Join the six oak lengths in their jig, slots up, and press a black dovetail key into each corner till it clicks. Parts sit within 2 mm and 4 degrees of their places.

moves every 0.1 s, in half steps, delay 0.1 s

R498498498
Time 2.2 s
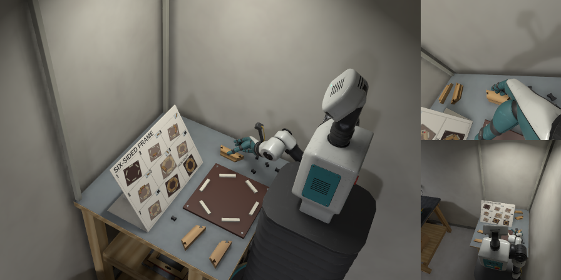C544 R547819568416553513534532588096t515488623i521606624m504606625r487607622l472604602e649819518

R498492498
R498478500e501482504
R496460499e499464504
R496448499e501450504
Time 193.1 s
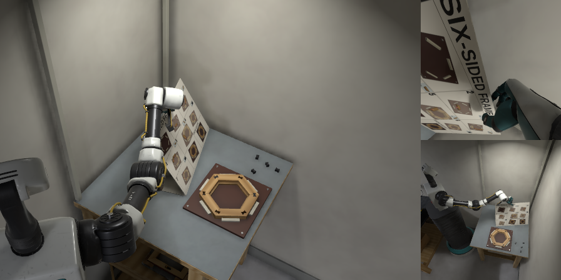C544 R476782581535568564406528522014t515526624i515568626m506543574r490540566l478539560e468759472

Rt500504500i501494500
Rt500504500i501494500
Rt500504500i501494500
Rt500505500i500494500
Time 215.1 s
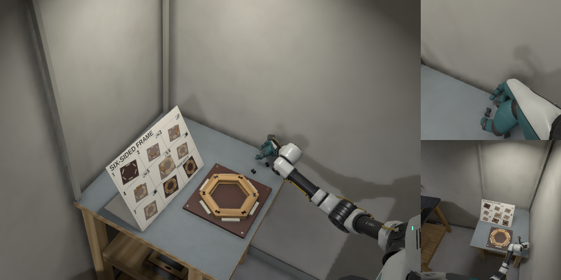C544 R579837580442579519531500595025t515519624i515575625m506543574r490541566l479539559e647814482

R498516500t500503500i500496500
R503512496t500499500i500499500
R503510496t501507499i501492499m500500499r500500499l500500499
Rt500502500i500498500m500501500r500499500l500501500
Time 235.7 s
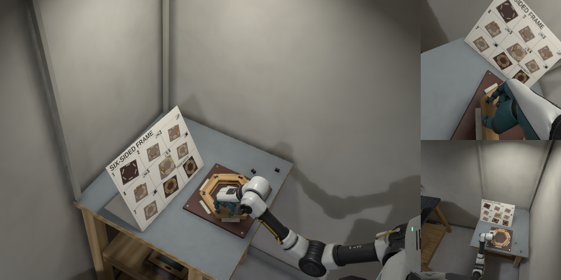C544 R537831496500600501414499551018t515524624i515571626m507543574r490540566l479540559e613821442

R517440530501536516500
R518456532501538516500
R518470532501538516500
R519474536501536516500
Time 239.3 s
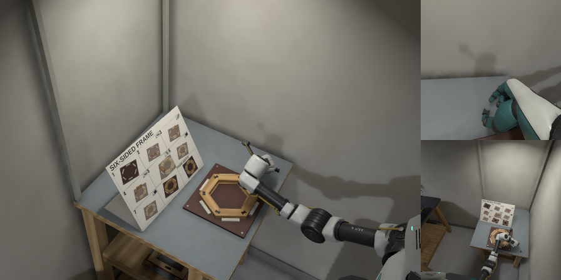C544 R572835558475588539584500554018t515524624i515570626m507543574r490540566l479540559e618810468

R500520502500496500500
R500524500500496500500
R500518498
R500512498
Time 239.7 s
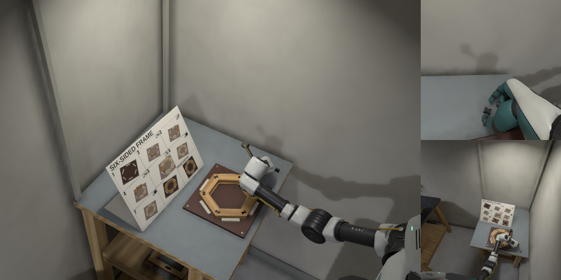C544 R572839558474588539583500556018t515524624i515570626m507543574r490540566l479540559e618811468

R500508498
R500504498
hold
hold
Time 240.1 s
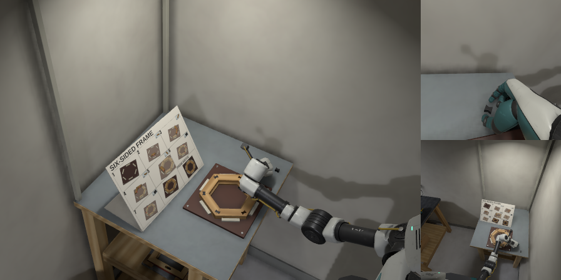C544 R572841559474588539583500556018t515524624i515570626m507543574r490540566l479540559e618811467

hold
Rt500504501i500494500
hold
Rt500504500i501494500
Rt500506500i501494500
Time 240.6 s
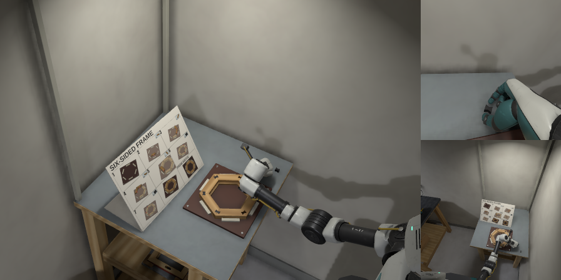C544 R572841558474588539583500556012t515527625i515565626m507543574r490540566l479540559e618811467

Rt500506500i501494500
Ri501494500
Rt500505500i501494500
Rt500506500i501494500
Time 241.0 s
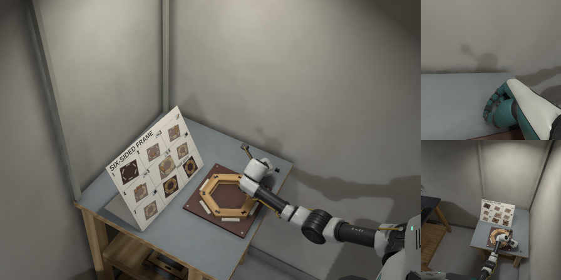C544 R572841558474588539583500556003t515533625i516558626m507543574r490540566l479540559e618811467

Rt500506500i500494500
Rt500503499i500496499
Rt501507497i501492497m500500498r500500498l500500499
Rt501511495i502489495m500500497r500500497l501500497
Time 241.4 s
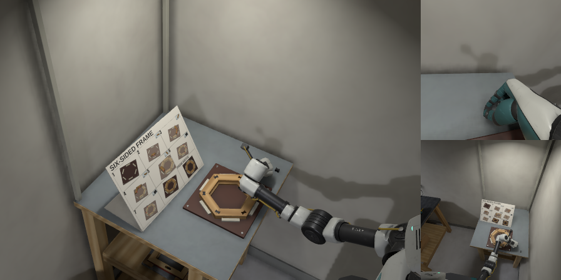C544 R572841558474588539583500556000t515535625i516555626m507543574r490540566l479540559e618811467

R501492496m500500497
R501472496t501512496i502489496m500500497r500500497
R499450496502498502500i502488496m500500497r500500497l500500498
R493422495505494503500t501512497m500500497l500500498
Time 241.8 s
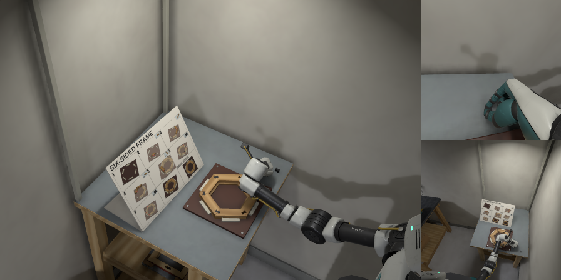C544 R572840558474589539583500556000t515536624i516555625m507543571r490540563l479540557e618811467

R488406487507488504500m500500497r500500497l500500498
R476402475511480506500m500500497l500501498
R467414463513474507500m500500497r500500497l500501498
R460442453511468504500i502487495m500500497l500501498
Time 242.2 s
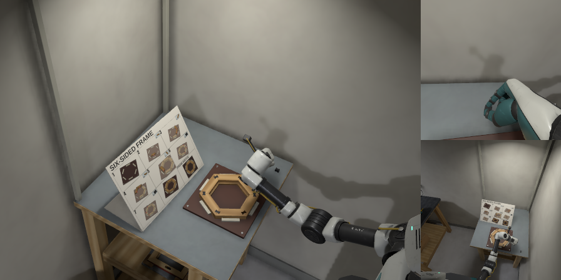C544 R568822556467585541577499564000t515536625i516555626m507544567r490540559l479540554e618811467

R459462451506466501500m500500497r500501498l500501498
R462488456498466498500m500501498
R463506462491466494500r499501499l500501499
R471536470490470490500
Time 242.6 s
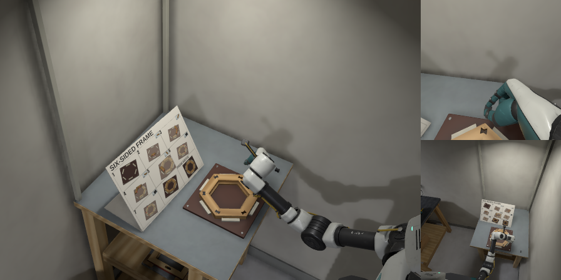C544 R560817547459584534561498579000t515536625i516554626m507544563r491541557l478541551e618814463

R478558475490474490500m500501499r499501499
R487564483493484493500
R496548491
R499526496500498500500
